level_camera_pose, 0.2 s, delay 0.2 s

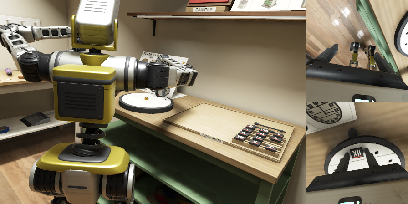R 71 340 1312, 0 100 0, 72 0 -69, 47. L -359 217 1107, 0 100 0, 100 0 0, 110. Base. Camera 388, 2 29 96, 100 -8 0
R518585578500600500572500431047 L410554527500600500600500500110 B500500500

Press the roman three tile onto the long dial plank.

R523578572500600500573500432047
